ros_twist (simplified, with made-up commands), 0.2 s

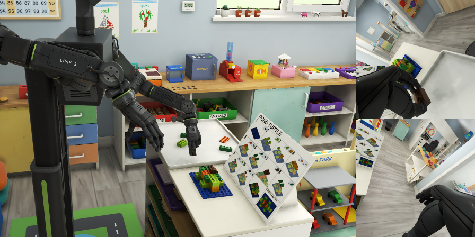R 277 -441 421, -1 0 -100, 92 -39 -1, 81, tips 13 -10 103, 18 89 104, 3 90 105, -11 90 102, -24 88 86. L 477 189 58, 14 1 -99, -7 100 0, 26, tips 13 -20 105, 20 -58 106, 5 -59 105, -8 -36 47, -18 -35 43. Base. Camera 311 -1398 910, 5 92 -40, 100 -4 5

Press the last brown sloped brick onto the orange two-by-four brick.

right_twist: {linear: {x: -0.002, y: 0.001, z: 0.001}, angular: {x: 0.00, y: 0.00, z: 0.00}}
right_gripper: {position: 0.081}
right_thumb: {thumb_x: 0.000, thumb_y: 0.000, thumb_z: 0.000}
right_index: {index_x: 0.000, index_y: 0.000, index_z: 0.000}
right_middle: {middle_x: 0.000, middle_y: 0.000, middle_z: 0.000}
right_ring: {ring_x: 0.000, ring_y: 0.000, ring_z: 0.000}
right_little: {little_x: 0.000, little_y: 0.000, little_z: 0.000}
left_twist: {linear: {x: 0.053, y: 0.022, z: -0.005}, angular: {x: 0.00, y: 0.00, z: 0.00}}
left_gripper: {position: 0.011}
left_thumb: {thumb_x: -0.002, thumb_y: 0.031, thumb_z: 0.010}
left_index: {index_x: -0.001, index_y: -0.015, index_z: 0.004}
left_middle: {middle_x: 0.001, middle_y: -0.013, middle_z: 0.006}
left_ring: {ring_x: 0.000, ring_y: 0.000, ring_z: 0.000}
left_little: {little_x: 0.000, little_y: 0.000, little_z: 0.000}
cmd_vel: {linear: {x: 0.000, y: 0.000}, angular: {z: 0.00}}
